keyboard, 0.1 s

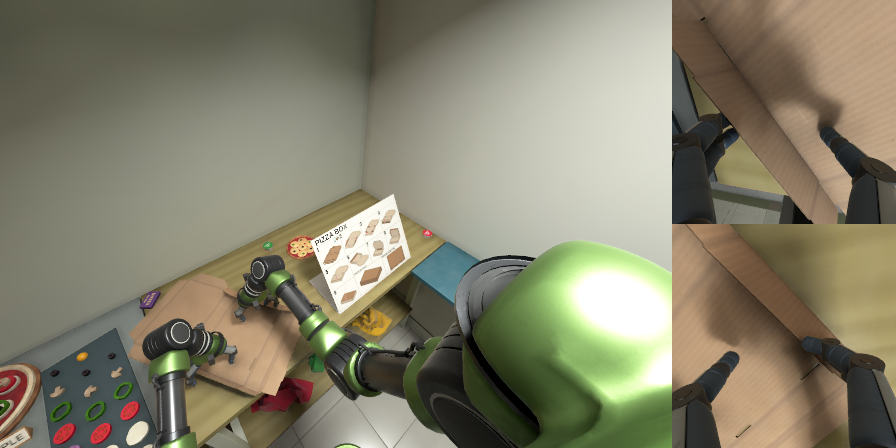R -270 795 447, -5 99 14, 84 -4 54, 84, tips 0 -59 146, 12 27 145, -12 56 147. L -366 810 266, -16 98 -10, 83 19 53, 90, tips 0 49 146, 12 -58 147, -12 -58 146. Base. Head -33 41. Camera 1699, 0 66 75, 100 0 0

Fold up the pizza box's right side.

R> d3 f1 index 0 6 1 middle 0 2 0 L> z3 thumb 0 2 -1
